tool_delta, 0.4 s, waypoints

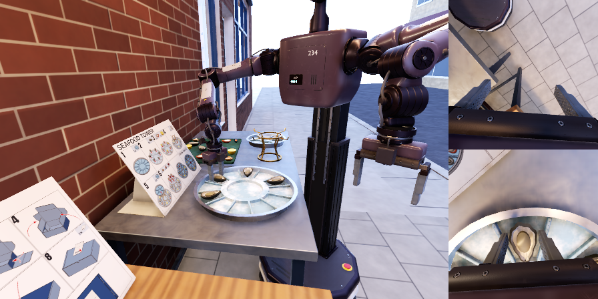R -56 443 937, 0 100 0, 67 -1 74, 52. L 367 286 488, 0 100 0, 63 0 -77, 110. Base. Camera 482, -2 33 95, 100 5 0

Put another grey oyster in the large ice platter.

R516511463501500501511 L500500500500500500500 B500500500
